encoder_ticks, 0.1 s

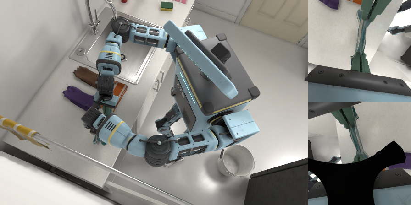R joints 102 33 -95 100 90 -71 13, 477 -88 1077, 17 23 -96, 82 -57 1, 3. L joints 106 2 -106 58 110 -81 -72, 531 -2 1072, -3 -5 -100, -82 57 -1, 3. Torso joints 521. Base. Camera 469 400 2173, -21 -38 -90, -94 33 7
3209,2423,965,3190,3074,1242,2192,3,3257,2073,840,2705,3300,1128,1229,3,521,0,0,2048

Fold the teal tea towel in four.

3208,2423,966,3191,3075,1242,2192,0,3257,2072,840,2705,3300,1128,1229,0,521,0,0,2046
